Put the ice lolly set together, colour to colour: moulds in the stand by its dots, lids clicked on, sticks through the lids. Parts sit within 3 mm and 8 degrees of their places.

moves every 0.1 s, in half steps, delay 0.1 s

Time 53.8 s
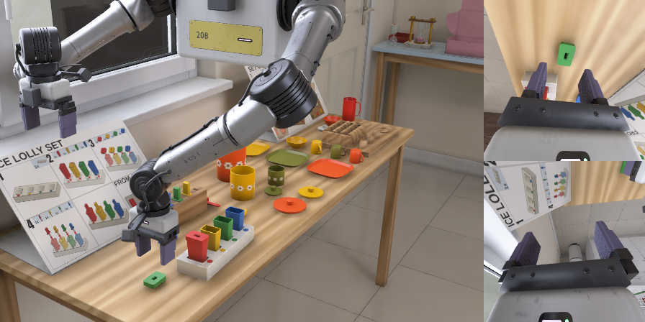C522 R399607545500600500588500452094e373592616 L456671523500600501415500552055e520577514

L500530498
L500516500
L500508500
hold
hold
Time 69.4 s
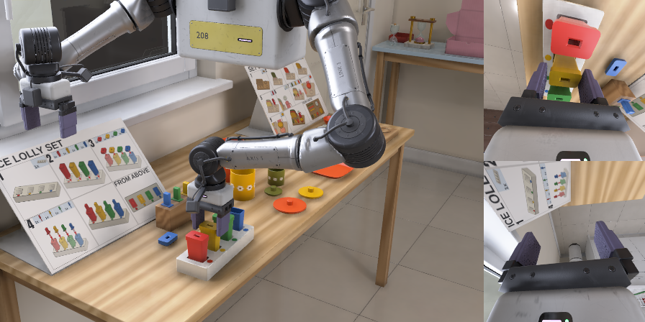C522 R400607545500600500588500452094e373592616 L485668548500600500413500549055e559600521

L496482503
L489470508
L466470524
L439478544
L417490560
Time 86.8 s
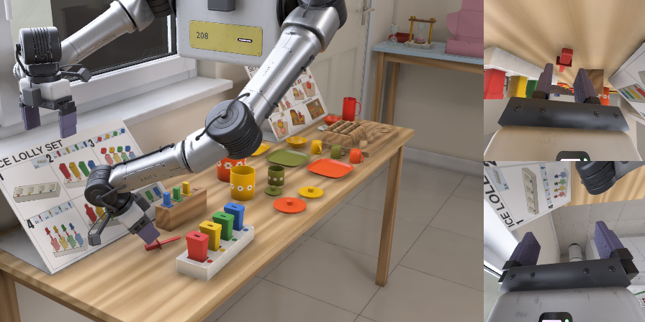C522 R400607545500600500588500452094e373592616 L448679560551582526454500589038e498605545

hold
hold
hold
L500512498500500500491
L500522498
L500526500
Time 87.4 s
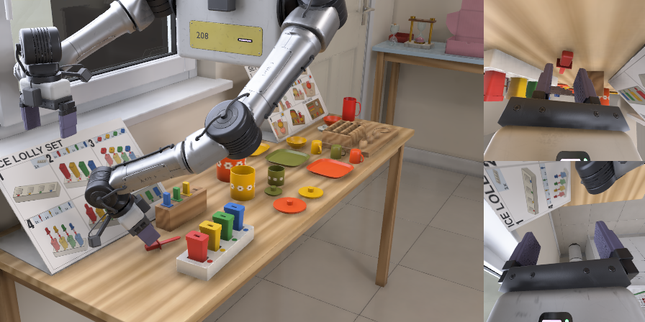C522 R400607545500600500588500452094e373592616 L448679560551582526454500589038e498605545

L500526500
L500520498500500500500
L500514498
hold
L500504500
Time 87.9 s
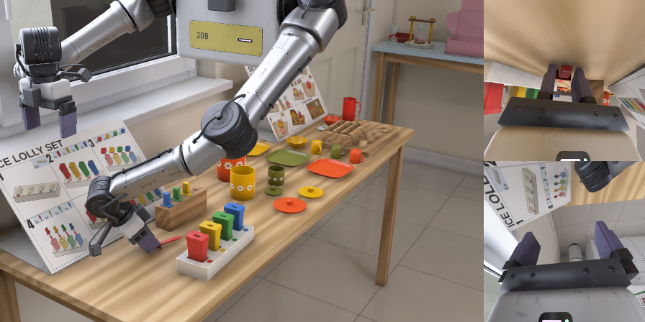C522 R400607545500600500588500452094e373592616 L448685560551582526454500589029e495607549

hold
hold
L500500500500500500471
hold
hold
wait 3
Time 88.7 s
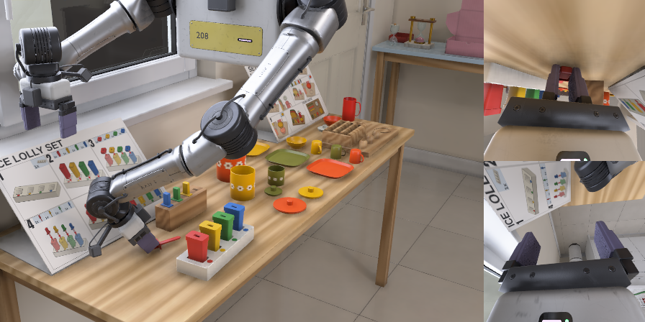C522 R400607545500600500588500452094e373592616 L448686560551582526454500589019e495607550

hold
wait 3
L498478500498500502500
L498456498497498507500
L495436495489492518500
L497428494483486531500
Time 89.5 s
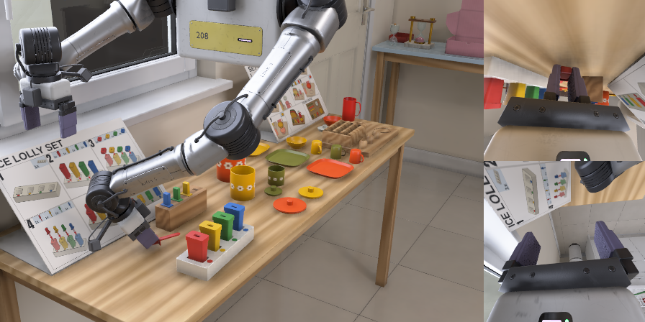C522 R399607545500600500588500452094e373592616 L448681560549583525454500589017e498606546

L497426494477484541500
L499430494472480546500
L501432492466478549500
L508434486464478549500
L517438481462480548500
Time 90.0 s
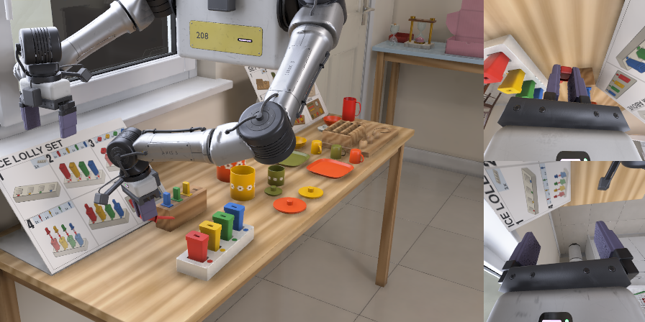C522 R399607545500600500588500452094e373592616 L447663558513599509441501581017e517601528

L524442475461480546500
L532448474459480544500
L541454468457478542500
L549466465455478541500
L556476461452478539500
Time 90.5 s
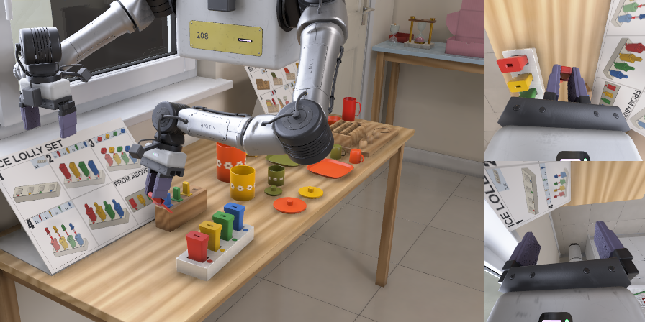C522 R400607545500600500588500452094e373592616 L453649553477594476428500570017e535597520

L560482461450478538500
L562484460449478534500
L562488462456482528500
L565490464463486523500
L555496470476490512500
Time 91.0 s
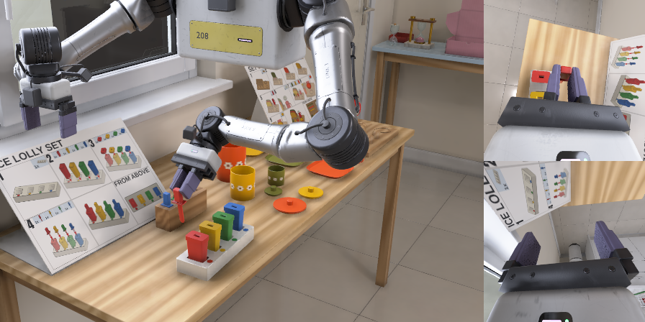C522 R400607545500600500588500452094e373592616 L468642543458564436416500554017e551600521

L541502478487494506500
L522508488
L509510496
L502508500
L500504500
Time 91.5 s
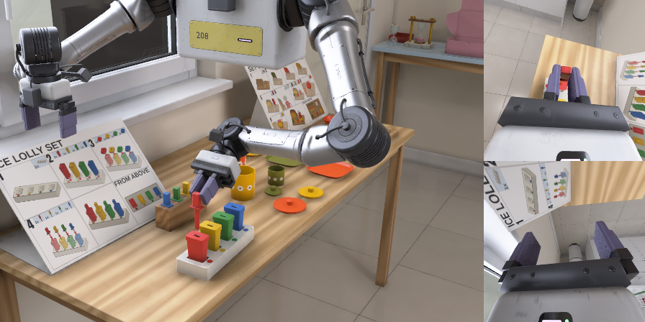C522 R400607545500600500588500452094e373592616 L479643537457550425413499549017e560600522

hold
hold
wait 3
L500510500
L498520500500500498500
L498528500
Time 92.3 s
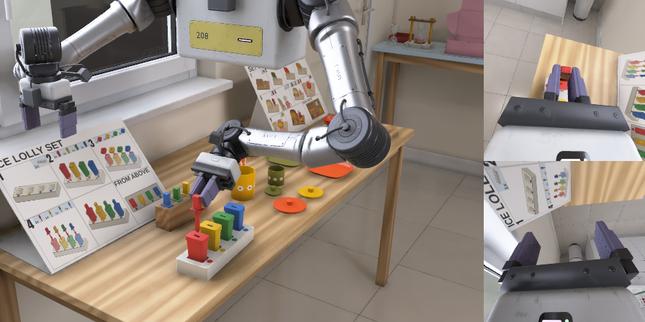C522 R400607545500600500588500452094e373592616 L479644537457550425413500549017e560601522

L500532500
L502544500
L502552500
L500550500e492514510
L500540500
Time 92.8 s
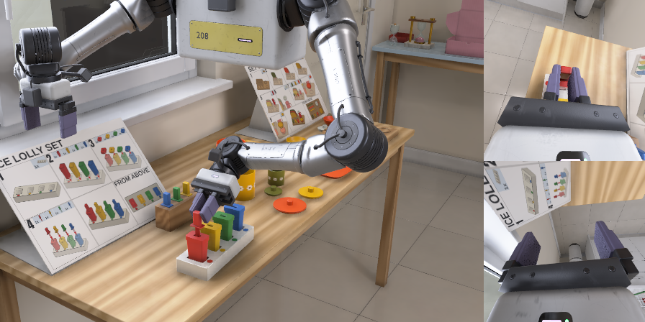C522 R400607545500600500588500452094e373592616 L479654537458550424413500549017e560604525

L500524500
L500514500
L500506500
hold
hold
L500500500500500500521
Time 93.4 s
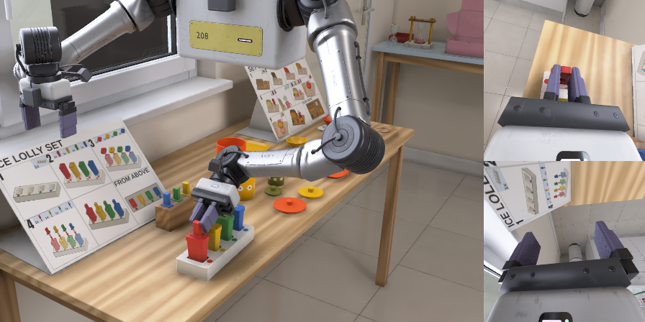C522 R400607545500600500588500452094e373592616 L478660537457550424413500549017e559606526

L498500498
L498498498
hold
hold
L502496500
L502480500
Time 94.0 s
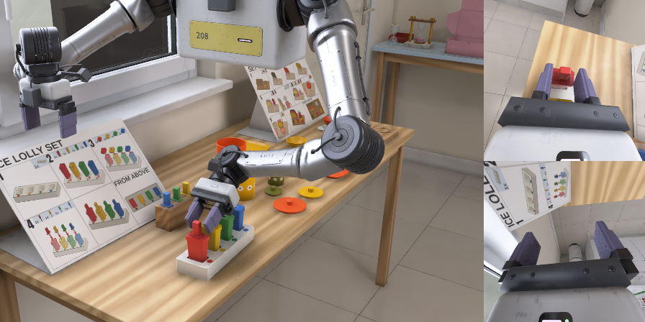C522 R400607545500600500588500452094e373592616 L478660537457550424413500549038e558606526

L498462502
L488458514504500499500
L480466534511502494500
L471490564526502485500
L465512588540502476500
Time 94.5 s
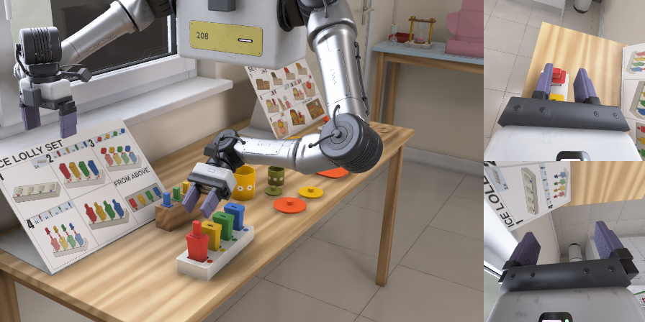C522 R400607545500600500588500452094e373592616 L476652542458555428413500550038e557605525

L466526602550504471500e437528524
L470528605552504470500
L474524604551504468500
L477520610551504468500
L478514612553504468500
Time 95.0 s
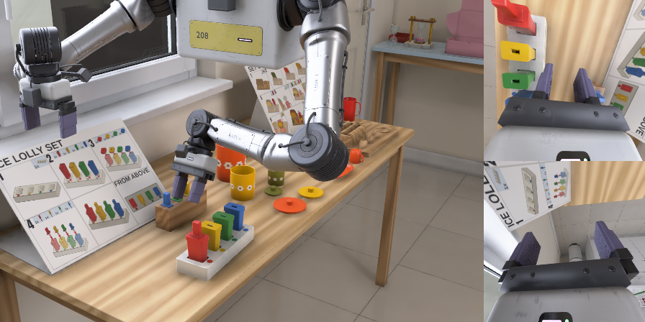C522 R400607545500600500588500452094e373592616 L468657568476589461415500553038e542612531

L479510611551504468500
L480506601542504472500
L479502587533504480500
L479504563520502488500
L482506538509500494500
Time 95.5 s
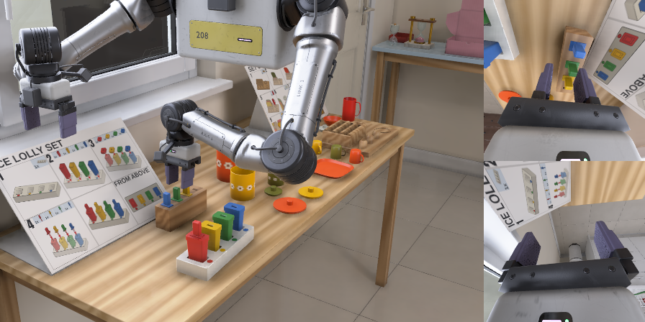C522 R399607545500600500588500452094e373592616 L463659592497600495417500555038e528620544

L491508518504500497500
L497508505
L500506500
hold
hold
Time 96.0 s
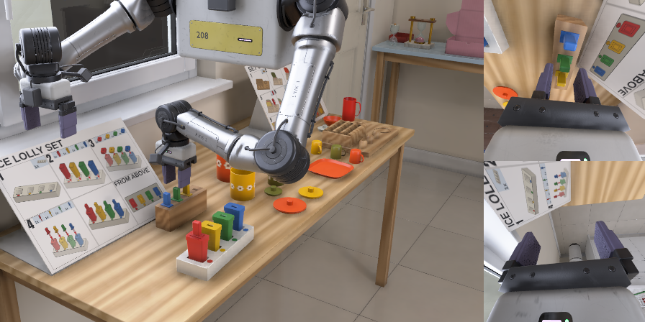C522 R400607545500600500588500452094e373592616 L460661597500600500417500556038e525621547

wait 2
L500512498500502500491
L497524496500504500500
L500538498
L500544500
L500536500
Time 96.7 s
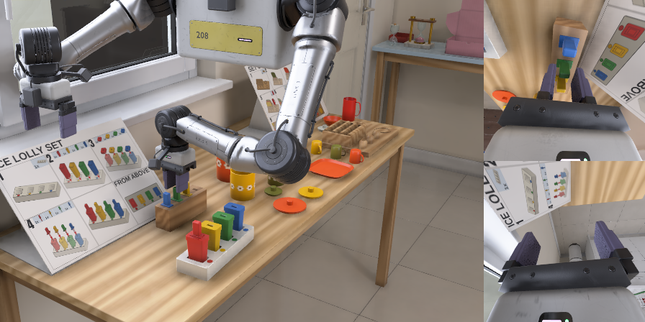C522 R400607545500600500588500452094e373592616 L460664597500600500418500557029e525622548

L500520500
L500508500
hold
hold
hold
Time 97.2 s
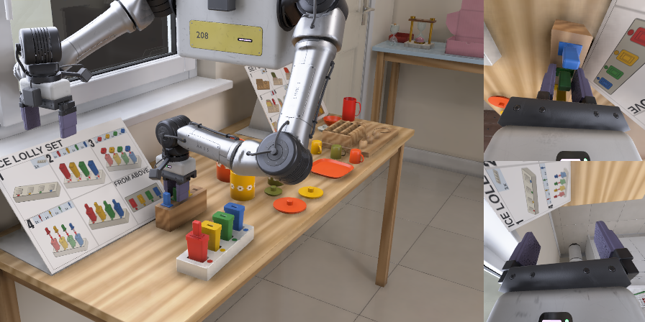C522 R400607545500600500588500452094e373592616 L460671597500600500418500557029e526623549

L500500500500500500471
hold
hold
hold
hold
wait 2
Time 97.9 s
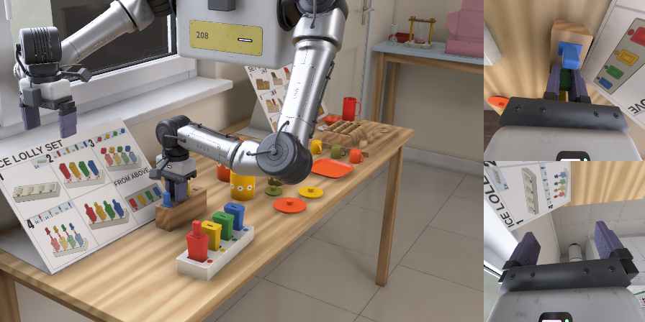C522 R400607545500600500588500452094e373592616 L460671597500600500418500557018e526623549

hold
L500480500
L500456498
L498426498
L502412498
L510426488
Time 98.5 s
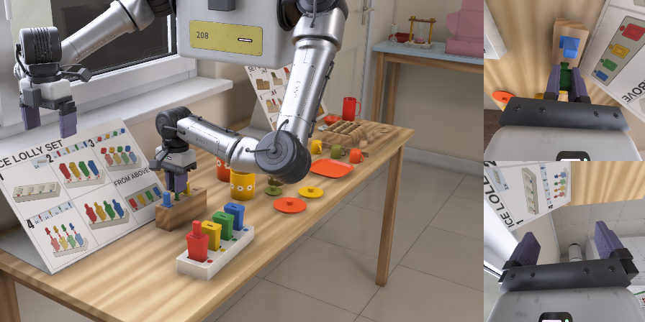C522 R400607545500600500588500452094e373592616 L460665597500600500418500557017e525621547

L525454471e511476461
L545472447500496500500e538464440
L561476430500494500500
L569478420500494498500
L571480420500492498500
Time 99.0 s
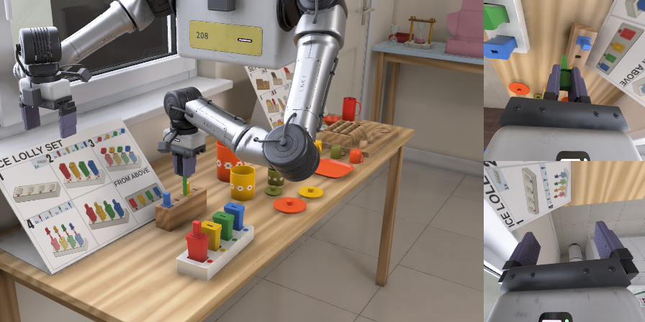C522 R399607545500600500588500452094e373592616 L467650589499600500417499556017e531614535

L569482419500492500500
L569486420500494500500
L561490430500494500500
L551494444
L535500459
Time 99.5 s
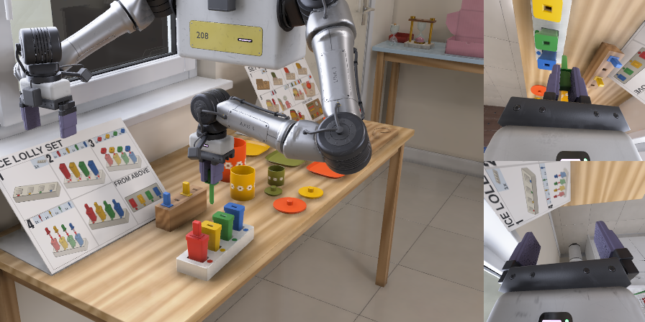C522 R400607545500600500588500452094e373592616 L486645567499600500413500550017e556604524

L523502471
L512506486
L503508495
hold
hold
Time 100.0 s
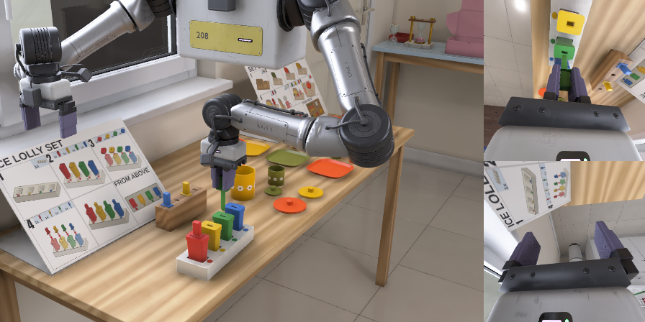C522 R400607545500600500588500452094e373592616 L492646560500600500413500550017e564600523

hold
hold
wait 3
L500510500500496500500
L500522500500494498500
L500530500
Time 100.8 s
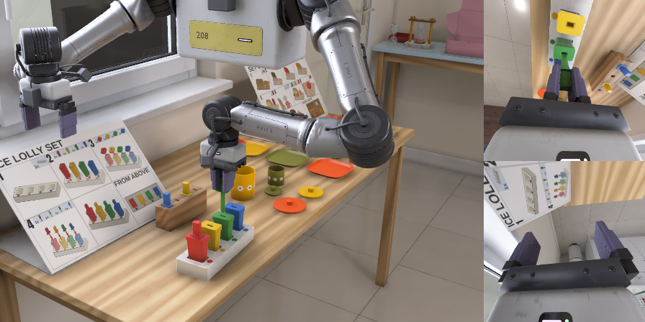C522 R400607545500600500588500452094e373592616 L492647560500600500413500549017e565600523

L500532500
L500542500
L500552500
L500550500
L500540500
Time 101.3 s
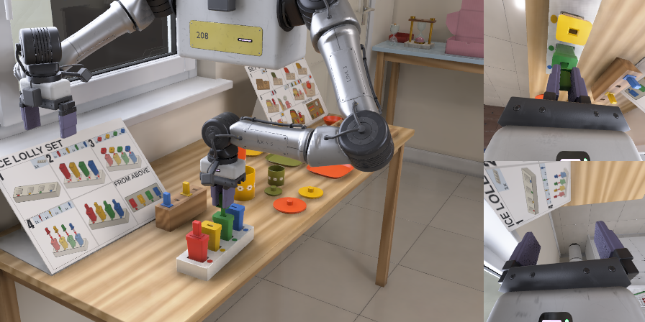C522 R400607545500600500588500452094e373592616 L492657560501600500412501547017e565604525

L500524500
L502514500
hold
L500502500
hold
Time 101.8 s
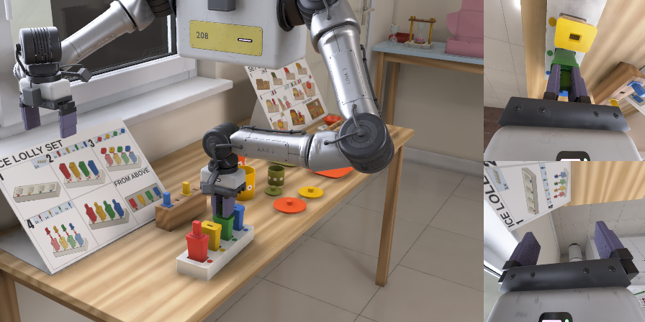C522 R400607545500600500588500452094e373592616 L492663560500600500412500547017e565605527

hold
L500500498500500500521
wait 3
L500498498
L500494500
L500478500
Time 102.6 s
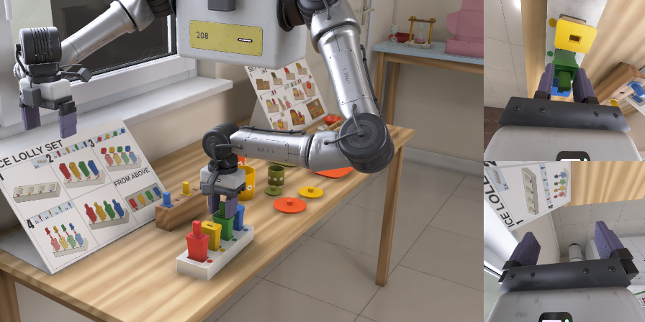C522 R400607545500600500588500452094e373592616 L492663560500600500412500547038e565605527

L498458502
L486436511500502500500
L470428524
L443444543500504500500
L424470561500506500500
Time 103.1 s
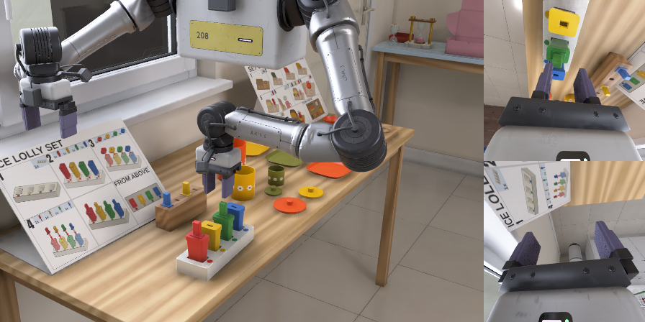C522 R400607545500600500588500452094e373592616 L489651562500600500412500548038e561603524

L411492571500506500500e385538529
L409506571500506500500e389538540
L413518571500506500500
L416528566500508500500
L429540556
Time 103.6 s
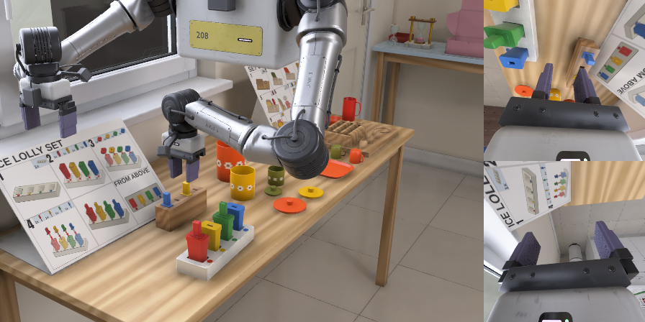C522 R400607545500600500588500452094e373592616 L467649579500600500415500553038e533611532

L445546543500504502500
L470544526
L488536510
L498524502
L500514498
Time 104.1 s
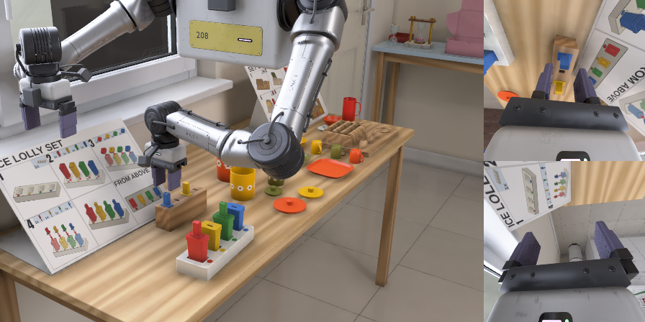C522 R400607545500600500588500452094e373592616 L455659589500600500417500555038e521615541

L500506498
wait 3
L500500500
hold
hold
L500512500500502500491
L498524500
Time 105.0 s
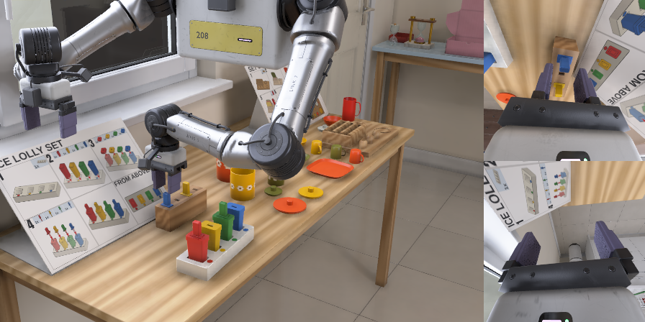C522 R400607545500600500588500452094e373592616 L455661589500600500417500555038e521616541

L500538500500502498500
L500544500
L500536500
L500520500
L500508500
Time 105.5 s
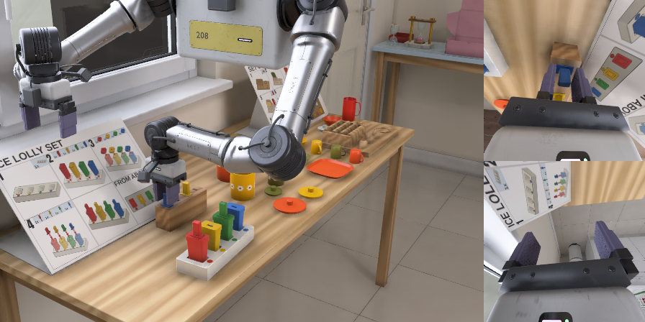C522 R400607545500600500588500452094e373592616 L455669589501600500417501556029e522618543

hold
hold
hold
L500500500500500500471
hold
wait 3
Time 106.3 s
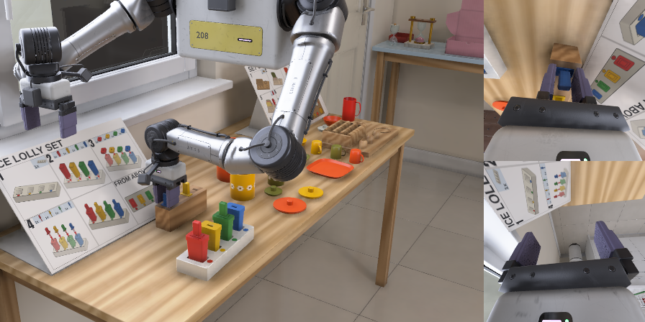C522 R400607545500600500588500452094e373592616 L455671589500600500418501557027e522618543

hold
hold
hold
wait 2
L500480500
L500456498
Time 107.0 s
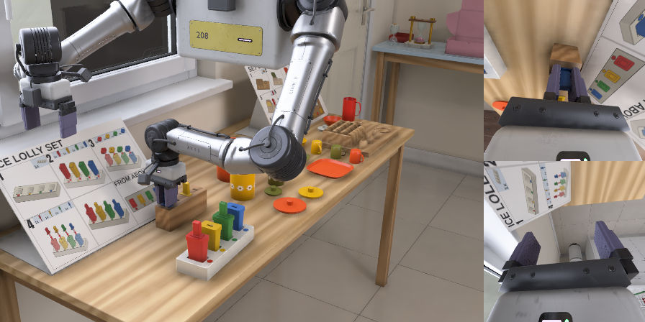C522 R400607545500600500588500452094e373592616 L455671589500600500418501557017e522618543

L500426498
L502412498
L513426496
L532454488
L561472479500498500500e554498474
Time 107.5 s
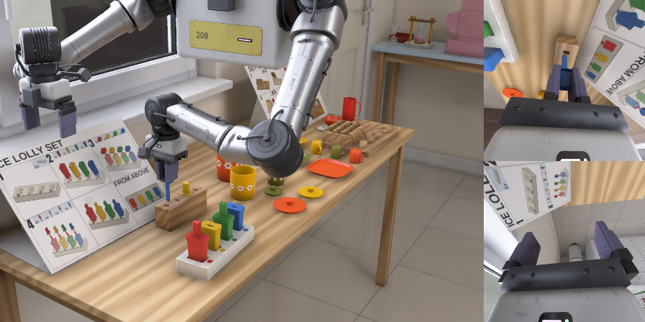C522 R399607545500600500588500452094e373592616 L456653588500600500417500557017e520613539

L584476471500494500500
L598478466500494500500
L599480464500494500500
L599484462500492500500
L597486464502492498500
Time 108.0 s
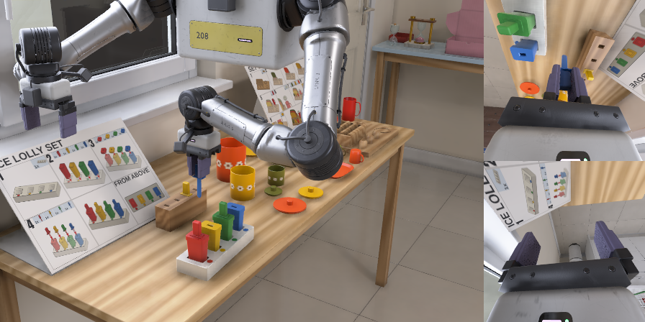C522 R400607545500600500588500452094e373592616 L479647580499600500415499553017e540611530

L586490470502494498500
L569494475
L548500483
L532504488
L517506493
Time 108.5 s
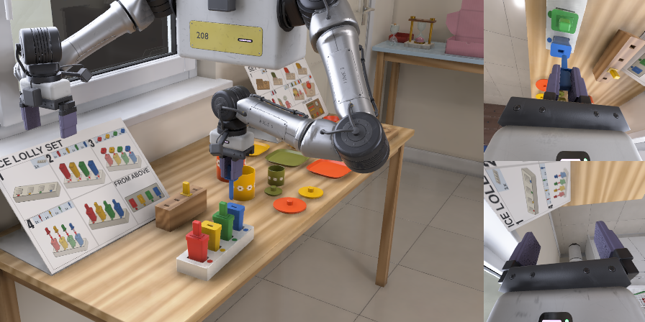C522 R400607545500600500588500452094e373592616 L497645573500600500413500550017e563605526

L506508497
hold
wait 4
L500500500
hold
hold
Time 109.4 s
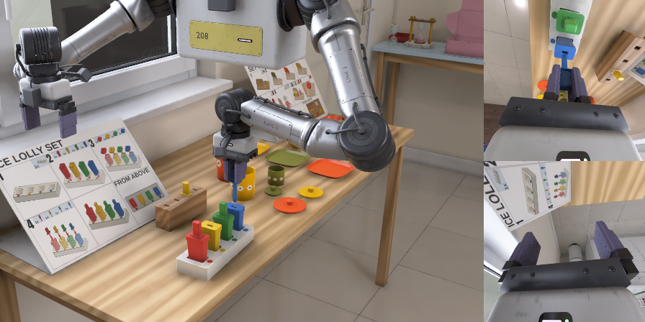C522 R400607545500600500588500452094e373592616 L499646573500600500413500550017e566604526

L500510500498498500500
L498520500
L498530500
L498534500
L500544500
L500550500
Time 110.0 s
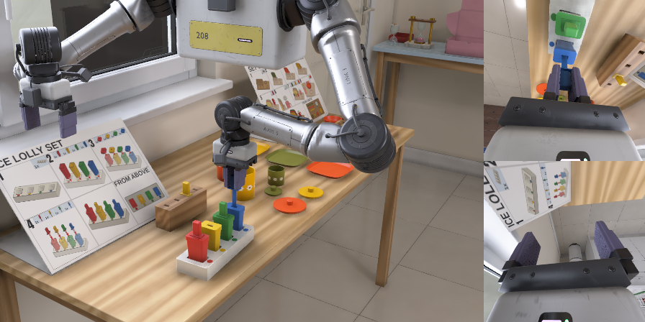C522 R400607545500600500588500452094e373592616 L498652573500600499413500549017e566606527

L500548500
L500540500
L500526500
L500514500
hold
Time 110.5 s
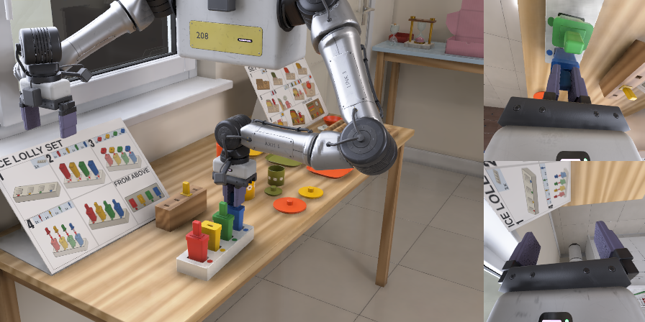C522 R400607545500600500588500452094e373592616 L498663573500600500413500549017e567608530

hold
L500500498500500500521
hold
L500500498
hold
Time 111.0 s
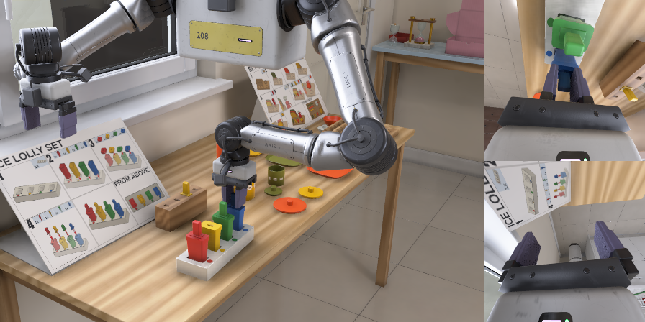C522 R400607545500600500588500452094e373592616 L498663572500600500413500549028e568608530

L500498500
L500494500
L500478500
L498458502
L488436512e479498494
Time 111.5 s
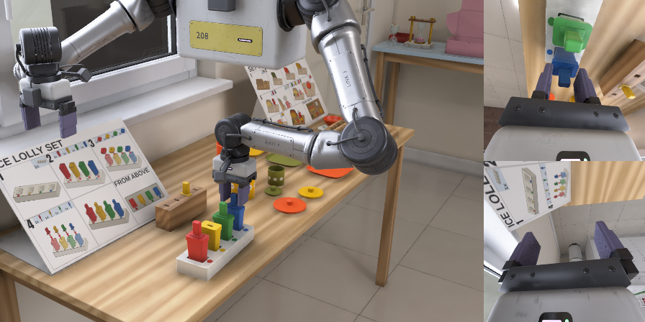C522 R400607545500600500588500452094e373592616 L498660572500600500413500549038e567608529

L472428525500502500500
L450444550500504500500
L431470569500504500500
L423492581500506500500
L422506583500506500500e374524533
